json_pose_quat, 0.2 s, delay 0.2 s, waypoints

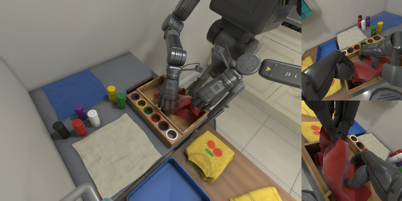R 406 124 28, -11 14 -98, 79 61 0, 60, tips 15 9 124, 21 84 125, 4 85 125, -13 84 122, -28 87 110. L 357 193 124, -1 -31 -95, -98 -17 7, 0, tips 15 -47 121, 17 -59 126, 4 -54 124, -12 -51 122, -28 -53 109. Base. Camera 755 425 608, -37 -50 -78, -86 50 8
{"right": {"position": [0.406, 0.124, 0.028], "rotation": [0.082, -0.438, -0.894, -0.038], "gripper": 0.060, "thumb": [0.015, 0.009, 0.124], "index": [0.021, 0.084, 0.125], "middle": [0.004, 0.085, 0.125], "ring": [-0.013, 0.084, 0.122], "little": [-0.028, 0.087, 0.110]}, "left": {"position": [0.357, 0.193, 0.124], "rotation": [0.127, 0.758, -0.632, 0.097], "gripper": 0.000, "thumb": [0.015, -0.047, 0.121], "index": [0.017, -0.059, 0.126], "middle": [0.004, -0.054, 0.124], "ring": [-0.012, -0.051, 0.122], "little": [-0.028, -0.053, 0.109]}, "base": [0.000, 0.000, 0.000]}

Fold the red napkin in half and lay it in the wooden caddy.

{"right": {"rotation": [0.082, -0.439, -0.894, -0.038], "middle": [0.004, 0.084, 0.125], "ring": [-0.013, 0.085, 0.122]}, "left": {"position": [0.357, 0.193, 0.125], "thumb": [0.019, -0.068, 0.109], "index": [0.020, -0.039, 0.117], "middle": [0.005, -0.048, 0.122], "ring": [-0.012, -0.052, 0.122]}}
